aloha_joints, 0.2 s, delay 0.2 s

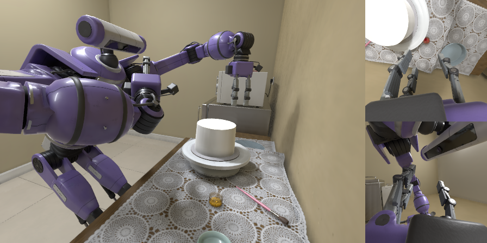R joints 95 92 -69 135 31 64 -26, 328 -30 384, -48 77 42, 27 -33 91, 62. L joints 149 85 -100 95 -68 93 67, 612 269 266, 0 0 -100, -47 88 -1, 62. Torso joints 287. Camera 684 -588 391, -35 90 -27, 93 37 3
[2.596, 1.483, -1.737, 1.649, -1.192, 1.631, 1.167, 0.49, 1.664, 1.604, -1.197, 2.356, 0.548, 1.124, -0.462, 0.49, 0.287]

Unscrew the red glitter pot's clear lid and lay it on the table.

[2.606, 1.492, -1.797, 1.663, -1.199, 1.584, 1.922, 0.49, 1.581, 1.370, -1.292, 2.372, 0.788, 1.255, -0.226, 0.49, 0.287]
